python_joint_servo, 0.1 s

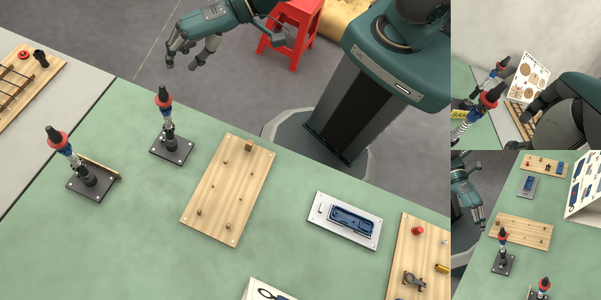R joints 23 9 127 -18 0, 577 -200 231, 39 -17 -91, 84 -35 42, 17, tips 15 24 124, 15 70 125, 6 43 74. Torso joints 587. Camera 831 161 718, -35 -30 -89, -75 66 7
arm.servo_j([0.396, 0.156, 2.211, -0.306, -0.005])
arm.gripper.move(0.017)
arm.move_thumb(0.015, 0.024, 0.124)
arm.move_index(0.015, 0.070, 0.125)
arm.move_middle(0.006, 0.043, 0.074)
torso.move(0.587)

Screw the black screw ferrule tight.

finish()
